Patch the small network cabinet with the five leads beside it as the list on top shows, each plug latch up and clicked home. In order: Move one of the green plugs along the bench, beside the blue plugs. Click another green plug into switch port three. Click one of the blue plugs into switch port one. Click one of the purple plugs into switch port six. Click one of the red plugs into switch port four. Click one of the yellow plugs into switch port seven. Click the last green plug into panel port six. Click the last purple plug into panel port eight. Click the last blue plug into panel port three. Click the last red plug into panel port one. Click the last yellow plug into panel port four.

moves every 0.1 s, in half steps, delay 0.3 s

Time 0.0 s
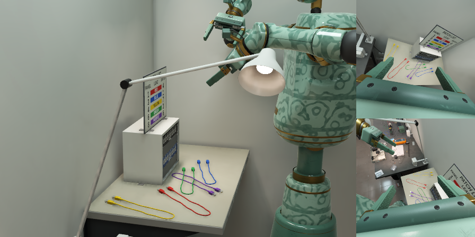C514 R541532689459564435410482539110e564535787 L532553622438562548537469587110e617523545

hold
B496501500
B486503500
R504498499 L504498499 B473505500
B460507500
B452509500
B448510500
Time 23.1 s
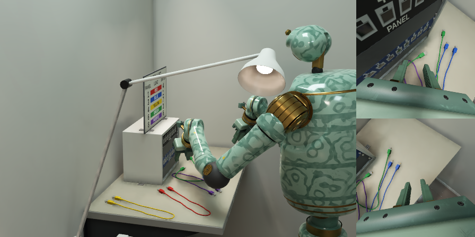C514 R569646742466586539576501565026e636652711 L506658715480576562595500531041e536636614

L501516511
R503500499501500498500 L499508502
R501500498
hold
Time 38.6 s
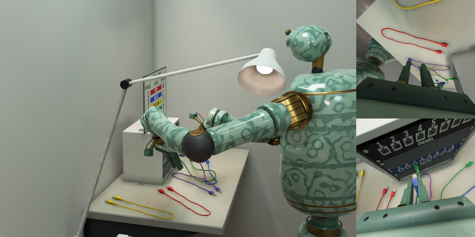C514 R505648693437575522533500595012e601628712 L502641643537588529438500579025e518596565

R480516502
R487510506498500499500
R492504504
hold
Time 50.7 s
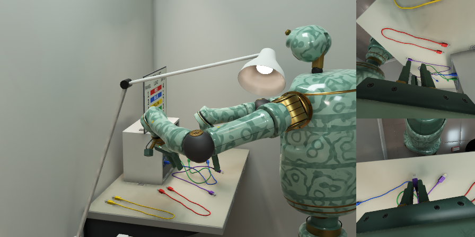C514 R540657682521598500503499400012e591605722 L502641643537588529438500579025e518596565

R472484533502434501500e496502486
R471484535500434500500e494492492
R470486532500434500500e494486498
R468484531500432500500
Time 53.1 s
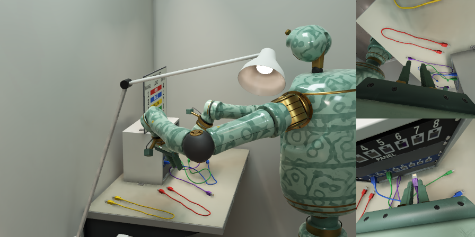C514 R508651721446583514525500597013e605613739 L502641643537588529438500579025e518596565

R493502502
R496498501
hold
hold
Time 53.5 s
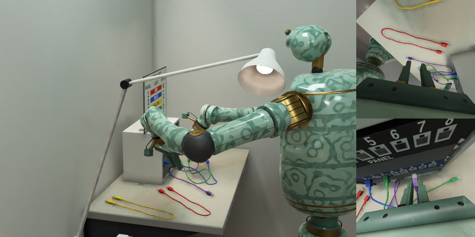C514 R504654723445582513523500597013e603613737 L502641643537588529438500579025e518596565

hold
R497496501499500502500
R491496501499500504500
R487496502
R487498502
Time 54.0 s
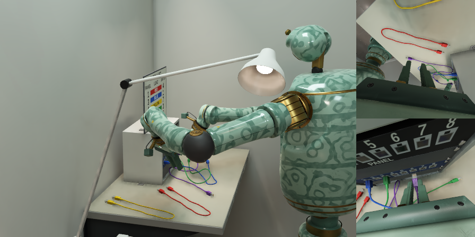C514 R503654723444582513523500597013e603613737 L502641643537588529438500579025e518596565

R490498503
R493498502
hold
R496498501
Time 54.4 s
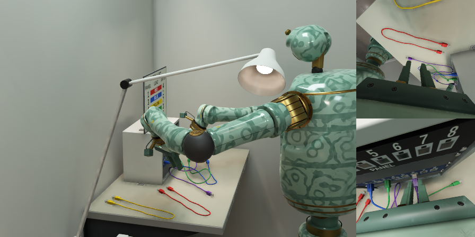C514 R500654723443582512523501597013e601612735 L502641643537588529438500579025e518596565

hold
hold
R493498502
R487498502
R482498504
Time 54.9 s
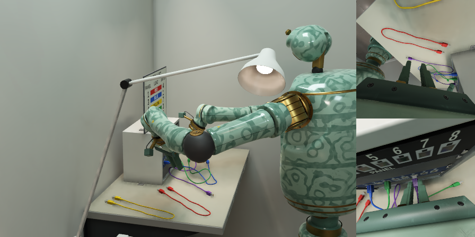C514 R500654723444582512523501597013e601612735 L502641643537588529438500579025e518596565

R479498506
R475498506
R475498504
R479498506
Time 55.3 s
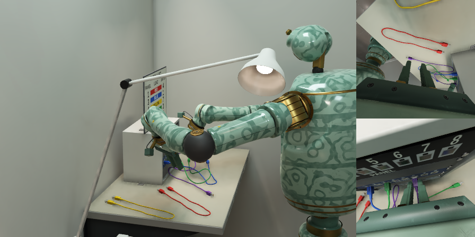C514 R499653724445582512523501597013e599611733 L502641643537588529438500579025e518596565

hold
hold
R486498504
R491498501
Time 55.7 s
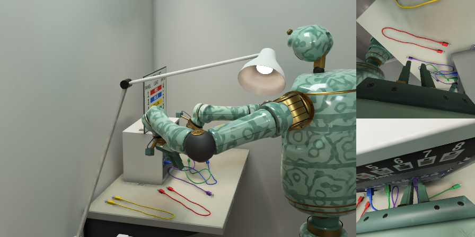C514 R498653724445583512523501597012e598610732 L503640643537588529438500579025e518596565

R498498499
R503498497
R505498497
hold
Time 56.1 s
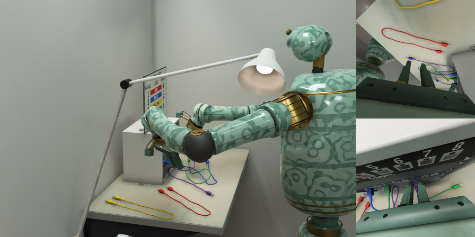C514 R498654724445582512523501597012e599611733 L502641643537588529438500579025e518596564

hold
R503498497500500500510
R505498497500500500504
hold
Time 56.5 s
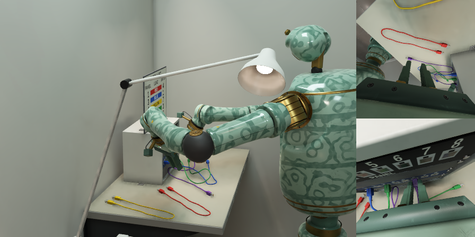C514 R498654724443581512523501597012e600611734 L502641643537588529438500579025e518596564

hold
hold
hold
hold
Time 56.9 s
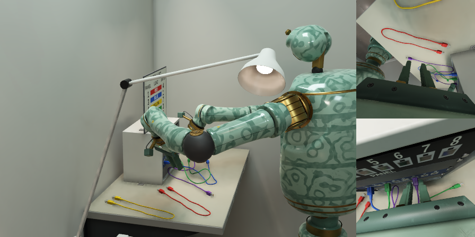C514 R499654724443581512523501597016e600612734 L502641643537588529438500579025e518596565

R502492501 L501502503499506504500
R504482499 L500508506495514509500
R516472497 L500516513491526514500
R530464493 L500522519489538520500
R550462490 L498524525488548528500
R569464490499500502506 L495526528489554532500
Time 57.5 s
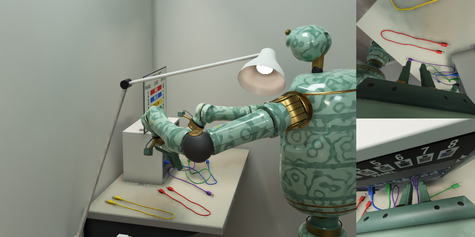C514 R499651724443581512523501597016e601611736 L502642644535591524445500583025e516597569

R587476487501500504500 L496526530490556535500
R598488485501498504509 L496524530494556536500
R603494484503498505500 L497522528500556538500
R604496485502498507500 L495520528504558537500
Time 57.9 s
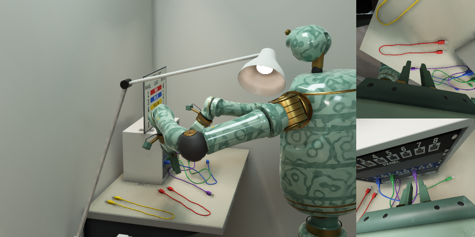C514 R512643722442580513523501597023e611613745 L501648650520598505479499598025e514601580

R604496485501498509500 L496518530507556534500
R604496485503498510500 L495518532510556533500
R593496487504498508500 L495516532514556532500
R576496488502498507500e561516514 L497516528519556532500
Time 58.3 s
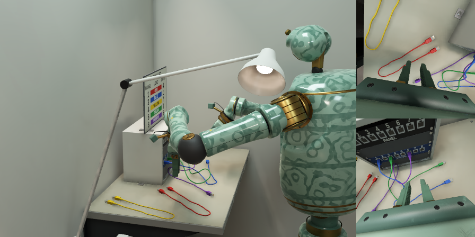C514 R534641718437577513521501598025e627618755 L500653656493600502523500597025e515607584

R554498491502498507500 L495518528520552528500
R535498495 L495522526520546522500
R518500498 L497524522518536517500
L496524518513526511500
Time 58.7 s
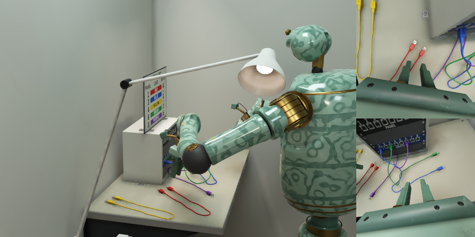C514 R553640716432572514520500598025e641620758 L499657663474594521562500579025e519614579

L496522511509514505500
L498518506504504501500
hold
hold
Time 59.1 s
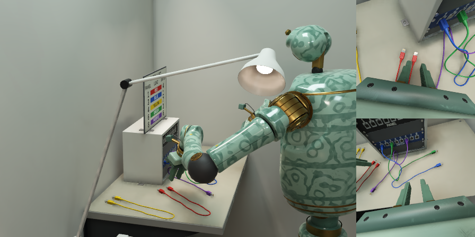C514 R556640715431571514520500598025e642621759 L498663668471588538579500561025e522618575

L501500498
hold
L499500497
L494498494
L486498487
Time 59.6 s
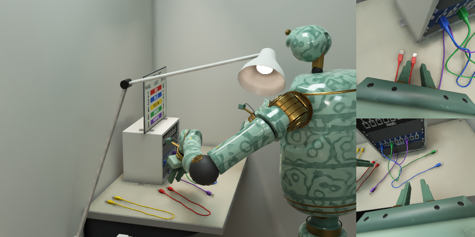C514 R556640716431571514520500598025e642621759 L497664669471587539580500560025e523618575

L474498478
L465500471e505494480
L469500475
L480498483
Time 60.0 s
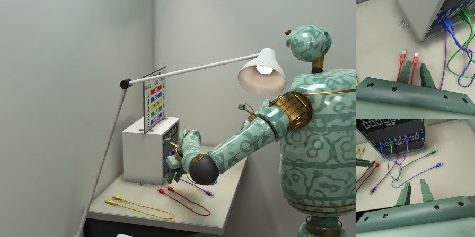C514 R556640716431571514520500598025e642621759 L495664667471587539580500560025e523617573

L491498490
hold
L500500500
hold
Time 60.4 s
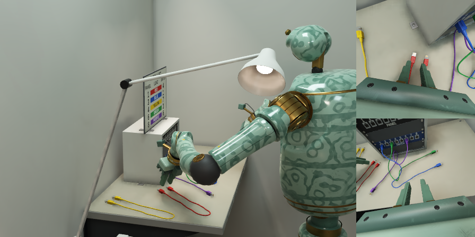C514 R556640716431571514520500598025e642620759 L489664662471587539580500560025e523616570

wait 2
L509498505
L517498512
L525500519
L532500524
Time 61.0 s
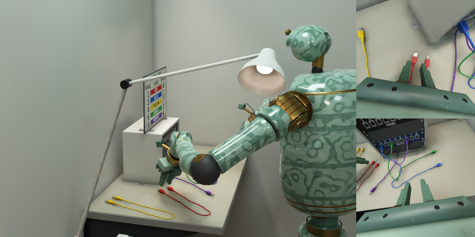C514 R556640716431571514520500598025e642620759 L489664662471587539580500560025e523616571

L529498520
L519498513
L511500506
hold
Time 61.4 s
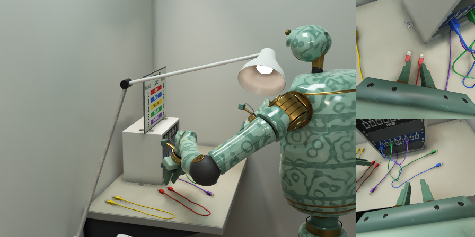C514 R556640716431571514520500598025e642620759 L495664666471587539580500560025e523618574

hold
L500498500
L500500500
L497506503
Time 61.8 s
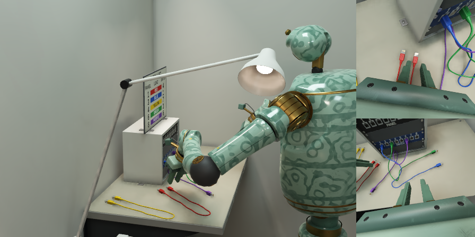C514 R556640716431571514520500598025e642620759 L497665668471587539580500560025e523619575

L496514507
L492524512
L489530513
L492528510
L496524505
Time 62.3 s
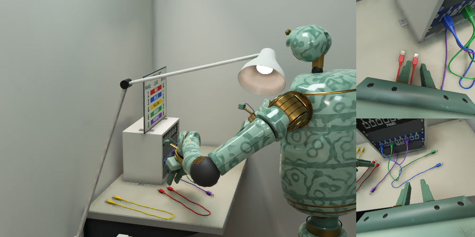C514 R556640716431571514520500598025e642620759 L495668669471587539580500560025e524620576

L499516502
L500508500
hold
L501500498
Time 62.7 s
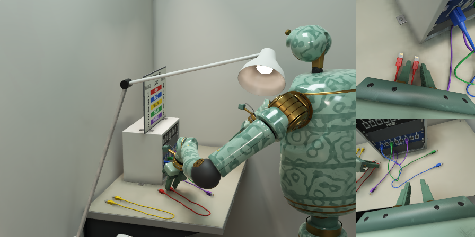C514 R556640716431571514520500598025e642620759 L494673671471588539580500560025e524623579

L501500498500500500475
hold
hold
L500500500
hold
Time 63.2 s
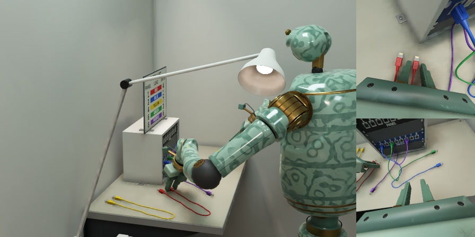C514 R556640716431571514520500598025e642620759 L494674671471587539580499560013e525623578

hold
L500492500
L500482500500498500500
L500464500500494500500
L502446501500490500500
L501430503500482500500
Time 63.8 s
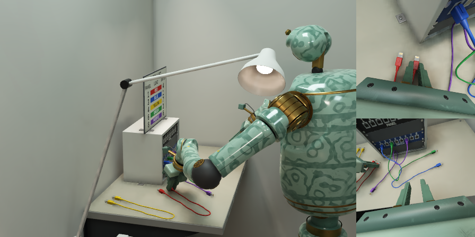C514 R556641716431571514520500598025e642620759 L494673671471587539580500561013e524622578

L502420507500474500500
L505420516499468502500
L509430529499464502500
L514450547500462500500
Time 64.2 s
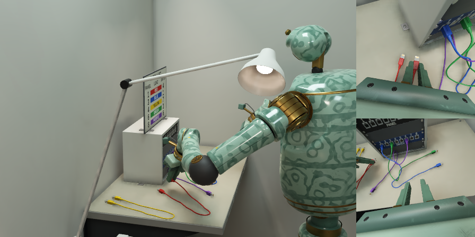C514 R556640716431571514520500598025e642620759 L494660671467587536572500569013e521618581

L519468563498464499500
L525484576500468500500
L529496584499470502500
L530500586499474502500
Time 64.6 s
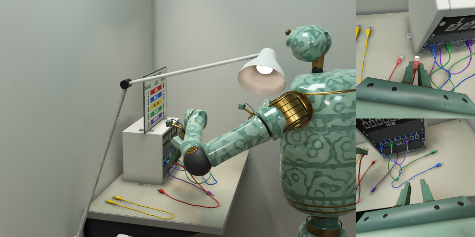C514 R556640715431571514520500598025e642621759 L497647679458587525551500586013e518616598

L529504584502478501500
L520514572502482501500
L509524560502488501500
L495530540502494501500
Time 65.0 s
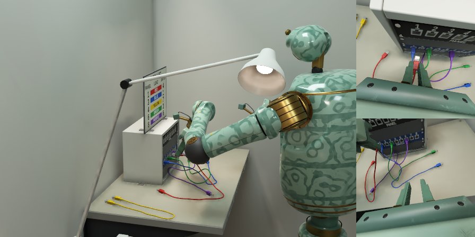C514 R556640716431571514520500598025e642620759 L503646698454588515532501595013e522615622

L486530523502496501500
L482524511
L483516507
L489506502
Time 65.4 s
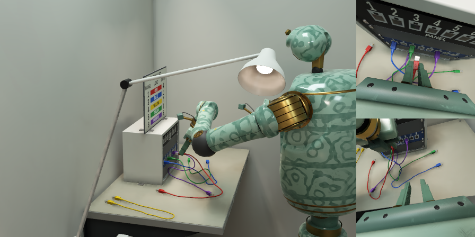C514 R556640716431571514520500598025e642620759 L504651709452587511523501597013e526615632

L492500499
hold
hold
L500500500
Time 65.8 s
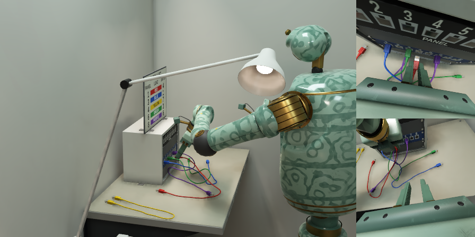C514 R556640716431571514520500598025e642620759 L500654711452587511523500597013e527615633

hold
hold
L497498503501500498500
L492500506
L490500505
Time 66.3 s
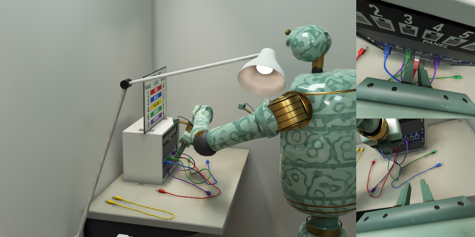C514 R556640716431571514520500598025e642620759 L500655711452587511523500597013e527615633

L489500502502502501500
L487500502
L489498501
R500500500 L493500502
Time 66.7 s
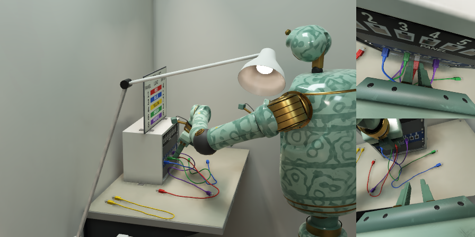C514 R556640716431571514520500598025e642620759 L498655712453588512523499597013e526614634

L496500501
hold
hold
L491500501
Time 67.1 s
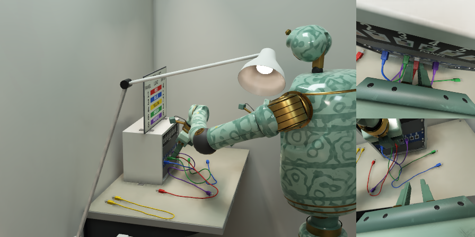C514 R556640715431571514520500598025e642620759 L497654712453588512524499597013e526613634

L486500504
L482500504
L477500505
L475500506
L477500505
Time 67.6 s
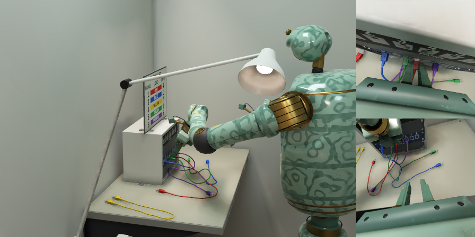C514 R557640715431571514520500598025e642620759 L496654713454588512523499597013e526613634

L477500505
hold
hold
hold
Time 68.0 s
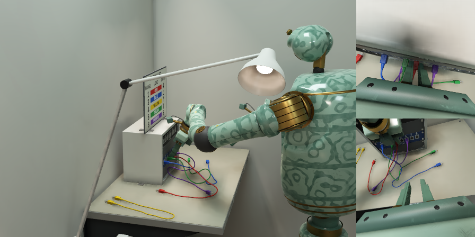C514 R557640715431571514520500598025e642620759 L495654713455588512524499597013e527612635

L484500503
L491500501
L497500501
L504500501
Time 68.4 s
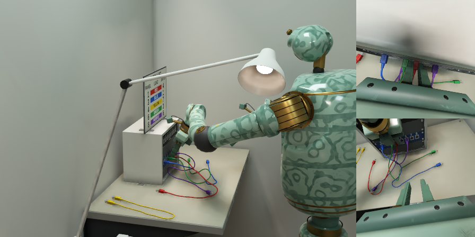C514 R557640715431571514520500598025e642621759 L495654713455588512524499597013e526612635

L504500499
hold
hold
L504498499500500500510
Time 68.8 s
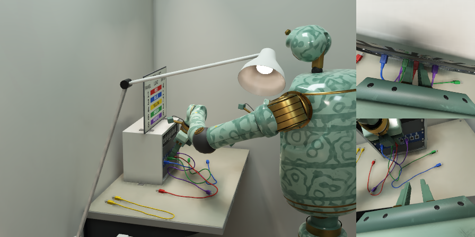C514 R556641716431571514520500598025e642620759 L495655713453587512523499597013e526613634

L504498499501500498504
hold
hold
hold
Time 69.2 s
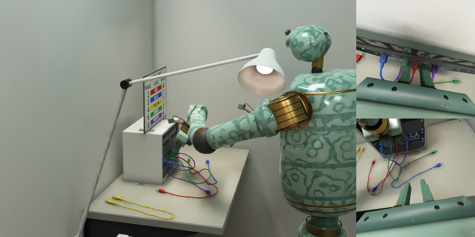C514 R556641716431571514520500598025e642620759 L495654713453587513524499597017e526613634

hold
R509500510499500496500 L502492501
R521500520499500491500 L505484497
R535498535497500484500 L513474494
R547500548495500477500 L519466487
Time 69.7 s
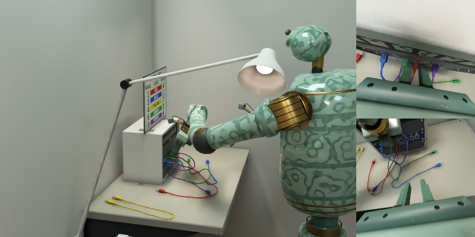C514 R557641716431572514520500598025e643620759 L495654713454588512523499597017e526613634

R555500561494500475500 L522462472
R560500573494500475500 L525466451
R562498580496502482500 L520478429497502501500
R557498581498500489500 L512492415497504501507
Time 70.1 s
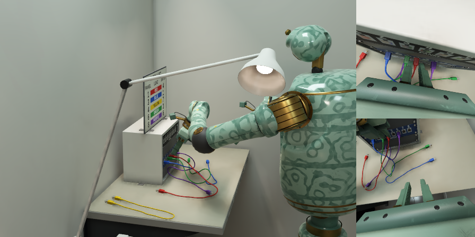C514 R565641725442580511519500598025e652611765 L498648711454588513524498597017e524613631

R555500582 L499502409499504502500
R553500581502500501500 L485508406499504502500e485518406
R558500577502502507500 L471514410499508502500
R565500569502502513500 L459520416499510502500
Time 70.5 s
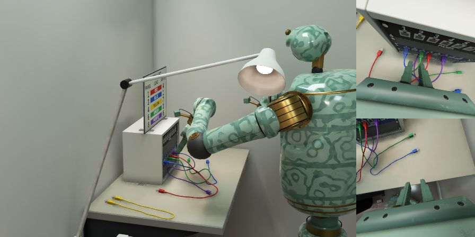C514 R578641743452587509519501598025e672601768 L502644695453587514526499597024e519615615

R572500560504500518500 L447522419499510502500
R575500553505500523500 L442522421501510503503
R569498545505500523500 L438522426501510503500
R559498537504500520500 L433522431501510504500
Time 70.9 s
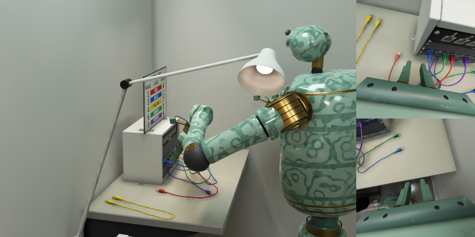C514 R591641759446583511520501598025e695587763 L494647676452586517532499595024e518617593

R542498527503500516500 L426520439501510504500
R526498517501500509500 L423518446501510504500
R512500508501500504500 L417518451501510503500
L415518457501512503500
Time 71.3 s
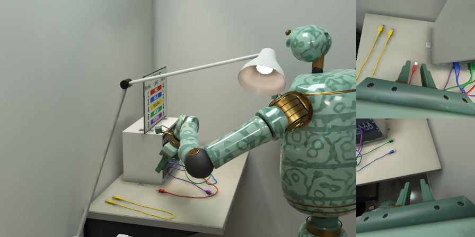C514 R605641769433573514520500598025e708569755 L480653660451584521539499592027e520614576

L420520462501510504500
L429522467503508505500
L445526475501506503500
L461526485501504503500
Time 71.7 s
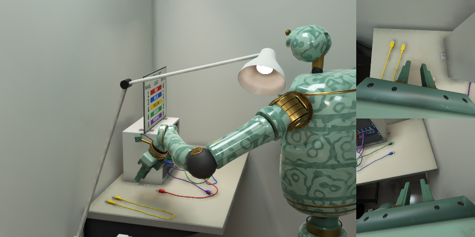C514 R608641770431571514520500598025e709568754 L461657650451583526547500588027e520611570

L479522495
L492516499
L497510501500500500500
hold
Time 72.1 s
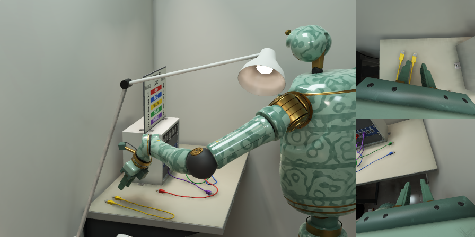C514 R607641770431571514520500598025e709568754 L450662645450582529550500586027e521612571

hold
hold
L497506501
L494514506
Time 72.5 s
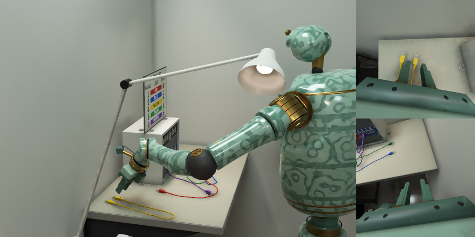C514 R607641770431571514520500598025e709568754 L449664645450582529550500586027e521613572

L489524509500498500500
L485530508
L489528507500498500500
L495522503
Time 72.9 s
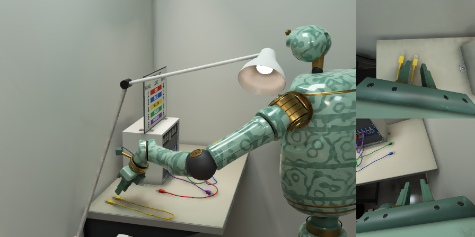C514 R607641770431571514520500598025e709568754 L447667646450582529550500587027e520614575

L499516502
L500510500
hold
hold
